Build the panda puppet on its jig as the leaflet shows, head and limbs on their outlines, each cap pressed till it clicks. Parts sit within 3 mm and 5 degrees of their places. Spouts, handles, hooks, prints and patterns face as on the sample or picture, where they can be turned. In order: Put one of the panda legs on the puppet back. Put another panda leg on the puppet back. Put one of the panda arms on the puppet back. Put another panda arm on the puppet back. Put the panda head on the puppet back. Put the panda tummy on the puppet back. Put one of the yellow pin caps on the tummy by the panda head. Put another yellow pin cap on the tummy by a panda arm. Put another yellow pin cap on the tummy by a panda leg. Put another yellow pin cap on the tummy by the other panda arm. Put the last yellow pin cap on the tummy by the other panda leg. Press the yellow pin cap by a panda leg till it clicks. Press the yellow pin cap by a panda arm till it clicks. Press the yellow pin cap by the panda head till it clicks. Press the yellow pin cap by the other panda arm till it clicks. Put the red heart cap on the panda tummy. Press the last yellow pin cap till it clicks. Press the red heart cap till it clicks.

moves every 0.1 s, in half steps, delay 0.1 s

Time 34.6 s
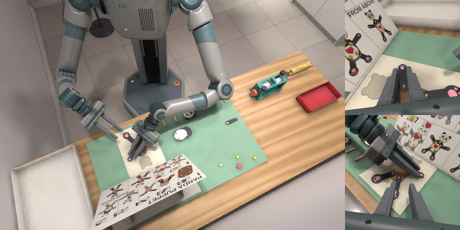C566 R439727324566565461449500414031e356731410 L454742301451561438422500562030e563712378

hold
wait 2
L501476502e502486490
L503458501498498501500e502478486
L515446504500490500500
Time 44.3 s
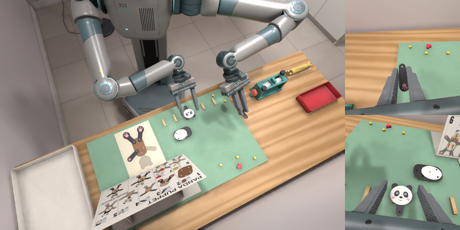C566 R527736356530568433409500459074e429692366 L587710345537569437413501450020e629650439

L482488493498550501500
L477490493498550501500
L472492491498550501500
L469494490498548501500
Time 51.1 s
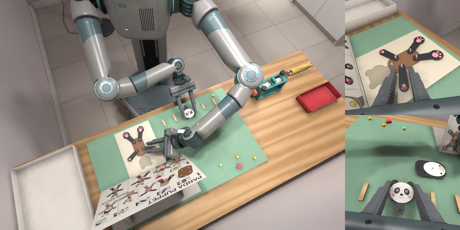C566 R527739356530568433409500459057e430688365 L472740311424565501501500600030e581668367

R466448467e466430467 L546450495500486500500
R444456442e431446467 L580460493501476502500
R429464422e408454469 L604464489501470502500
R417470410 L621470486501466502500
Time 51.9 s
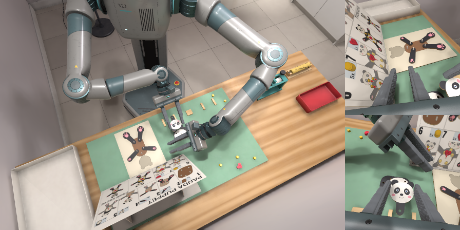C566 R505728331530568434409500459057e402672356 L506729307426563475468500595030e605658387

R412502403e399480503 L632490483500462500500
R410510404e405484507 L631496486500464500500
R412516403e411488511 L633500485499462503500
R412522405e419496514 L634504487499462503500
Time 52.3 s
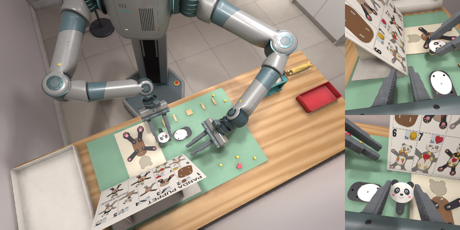C566 R490729314530568433409500459057e386669357 L529728304433562460448500586030e614655400

R415526406e430502515 L634508487498462501500
R418530414e439504516 L634512487498462501500
R427532423e451520517 L633516485498462501500
R440526439 L633520485498462501500
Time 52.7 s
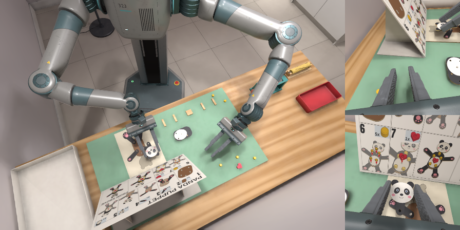C566 R476734299530568433409500459057e374670360 L552730301443561445430500572030e620655411

R457522456 L631524486498462501500
R474510475 L623526487498464501500
L613526490498468501500
L590522491500474500500
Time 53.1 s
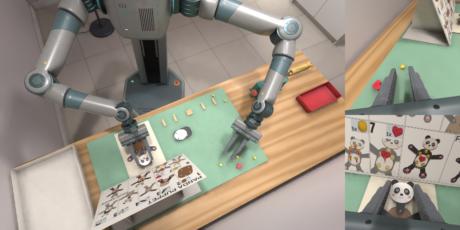C566 R470737293530568433409500459057e371672362 L573735299455560434417499556030e623656417

R499498503 L567516494500480500500
L536506497
L515502500499494498500
hold
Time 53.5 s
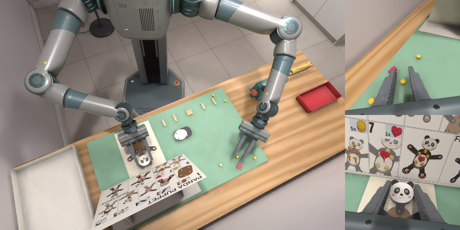C566 R470737293530568433409500459057e371672362 L582737298461560430412499548030e624657419

hold
hold
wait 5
R498502501 L497496503
R497506499
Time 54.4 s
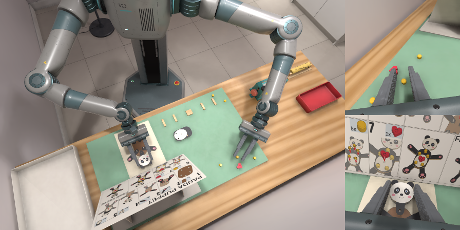C566 R471737293530568433409500459057e371672362 L582737298462560430412500548030e624657419

R496512502500502500500
R496516502 L496496502
R499520503
R498520501
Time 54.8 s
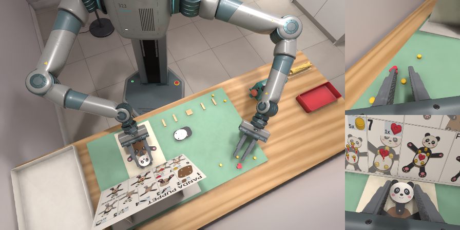C566 R470740293529568433408500460057e371674362 L582737298462560430412500548030e624657419

R498514501
R498508501499500498510
R499502503
hold
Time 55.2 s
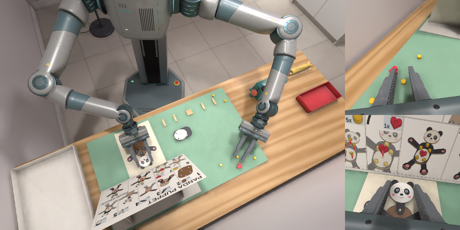C566 R470742293530568433408500460066e371676362 L582737298462560430412500548030e624657419

R497500503500500500500
hold
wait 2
R499480503
R498460501500498500500
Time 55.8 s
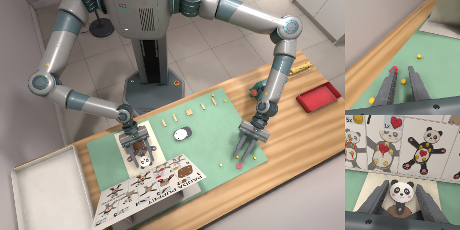C566 R470742293529568433408500460067e371676362 L582737298462560430412500548030e624657419

R498444496500490500500e488450492
R496444495503482501507e478440494
R496448495503470501500e472432497
R498450496503460503500e470430500
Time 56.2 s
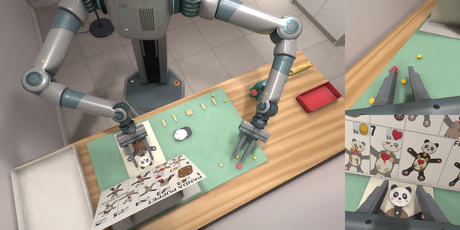C566 R470733292535569436412500452074e368667361 L582737298462560430412500548030e624657419

R503450503503452503500e474424501
R510450513503450501500e480420500
R519450524502450499500
R529456537502452499500
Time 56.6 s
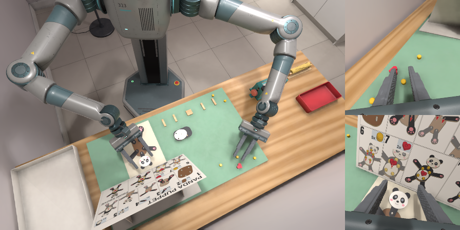C566 R472725293550570450429500429074e363654362 L582737298462560430412500548030e624656419

R539460548500452500500
R548466560500452500500
R557474571499450498500
R565484578498450496500
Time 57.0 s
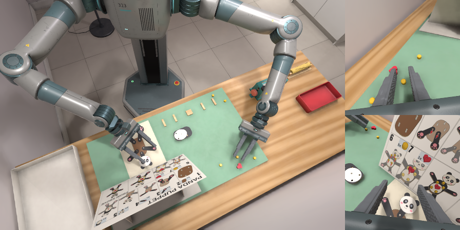C566 R480720302563570466452500412074e365644361 L582737298462560430412500548030e624656419

R571496582498450496500
R576502584498450496500
R580514583500450496500
R582520578500450496500
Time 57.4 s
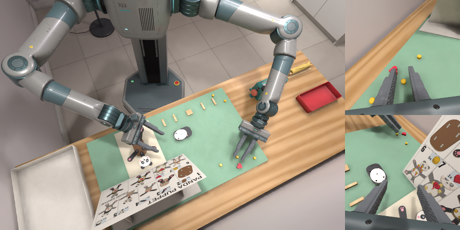C566 R492720315571569485479500402074e370650359 L582737298462560430412500548030e624656419

R578530568500450496500
R575534561500450496500
R571542552500452496500
R567546543500452496500
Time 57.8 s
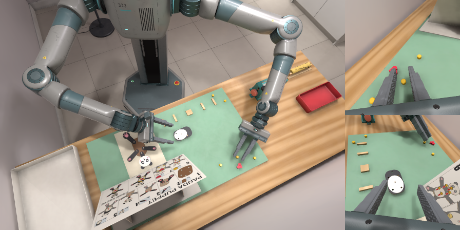C566 R506726326574567506508501400074e380665358 L582737298462560430412500548030e624656419

R560546533498454496500
R552544523498458496500
R540536515499466498500
R528526509499476498500
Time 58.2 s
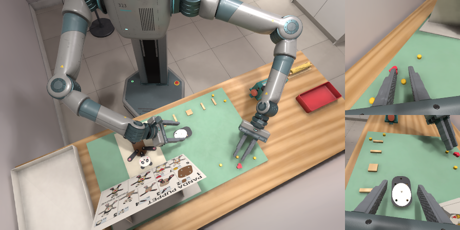C566 R515734330571566525533500406074e395677358 L582737298462560430412500548030e624656419

R514514507499486498500
hold
R499500503
hold
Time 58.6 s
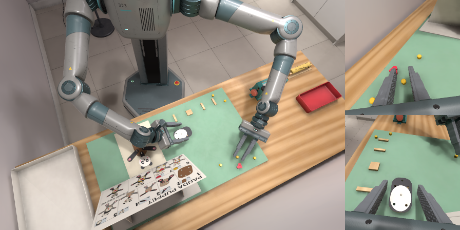C566 R517736330570565529539500408074e400679358 L582737298462560430412500548030e624656419

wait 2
R499506503500496500500
R500516504500494500500
R500524504
R500526504
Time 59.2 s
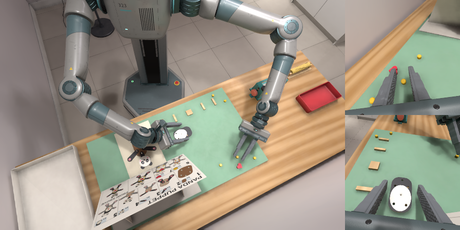C566 R518738331569565531541500409074e402680358 L582737298462560430412500548030e624656419

R498518501
R498512501
hold
hold
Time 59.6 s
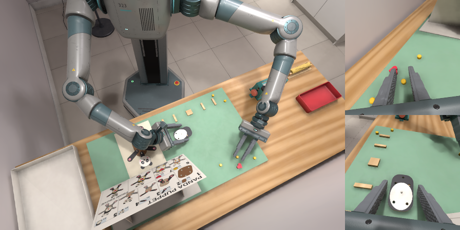C566 R518741330569565531541500409074e403682359 L582737298462560430412500548030e624656419

hold
R497498503500500500460
R497498503500500500460
R497498503500500500460
